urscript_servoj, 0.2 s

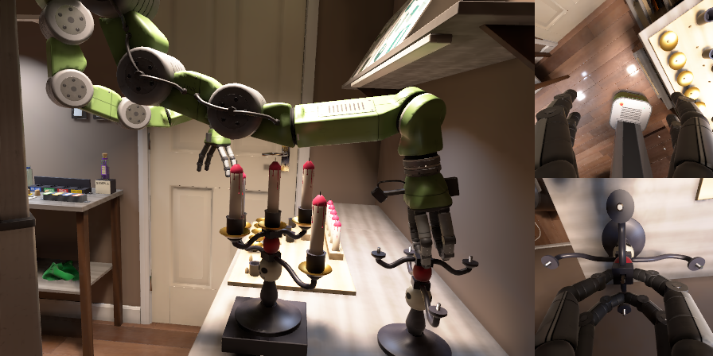R joints 49 23 37 39 31 -103 -57, 467 -651 982, 13 -18 -97, 77 64 -1, 22, tips 18 -20 146, 18 19 146, -18 6 142, -18 -6 142. L joints -2 0 58 50 127 139 -131, 546 180 1011, 0 0 -100, 17 -99 0, 126, tips 18 74 147, 18 -74 147, -18 -74 147, -18 74 147. Torso joints 842. Base. Camera -173 -928 1217, 65 74 -17, 76 -65 4
servoj([0.8596, 0.4051, 0.6377, 0.6752, 0.5494, -1.7997, -0.9888]) # right
rq_move(210) # right
set_thumb([0.018, -0.020, 0.146]) # right
set_index([0.018, 0.019, 0.146]) # right
set_middle([-0.018, 0.006, 0.142]) # right
set_ring([-0.018, -0.006, 0.142]) # right
servoj([-0.0353, 0.0059, 1.0090, 0.8746, 2.2176, 2.4176, -2.2855]) # left
rq_move(0) # left
set_thumb([0.018, 0.074, 0.147]) # left
set_index([0.018, -0.074, 0.147]) # left
set_middle([-0.018, -0.074, 0.147]) # left
set_ring([-0.018, 0.074, 0.147]) # left
set_torso([0.842])
set_base([0.000, 0.000, 0.0000])

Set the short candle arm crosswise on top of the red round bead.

servoj([0.8601, 0.4100, 0.6373, 0.6699, 0.5554, -1.8053, -0.9916]) # right
rq_move(240) # right
set_thumb([0.018, -0.005, 0.141]) # right
set_index([0.018, 0.000, 0.139]) # right
set_middle([-0.018, 0.001, 0.140]) # right
set_ring([-0.018, -0.001, 0.139]) # right
set_base([0.000, 0.000, -0.0001])
